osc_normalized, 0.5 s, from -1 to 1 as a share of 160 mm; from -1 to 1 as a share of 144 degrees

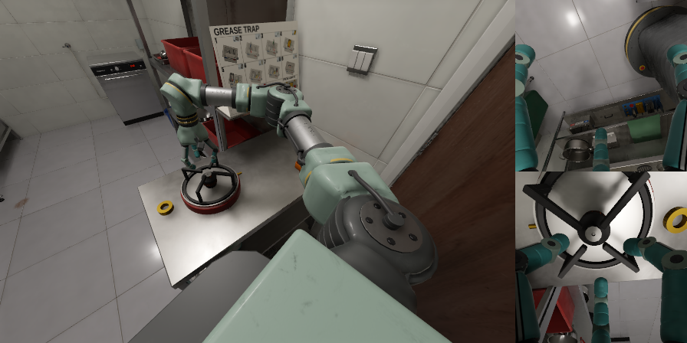R 562 -262 185, 0 1 -100, 71 70 0, 63, tips 0 -47 147, 31 18 147, -31 18 147. L 404 331 271, 0 0 -100, 0 -100 0, 142, tips 0 82 147, 71 -41 147, -71 -41 147. Base. Head -47 45. Camera 82 -59 599, 49 -52 -70, -73 -69 0

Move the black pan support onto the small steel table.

[0.088, -0.189, -0.039, -0.001, -0.001, -0.038, 0.61, 0.000, 0.082, -0.009, -0.052, -0.030, -0.022, 0.051, -0.030, -0.022, 0.000, -0.002, 0.001, 0.000, 0.000, 0.000, -1.00, 0.000, 0.000, 0.000, 0.000, 0.000, 0.000, 0.000, 0.000, 0.000, 0.000, 0.000, 0.000, 0.000, 0.000]
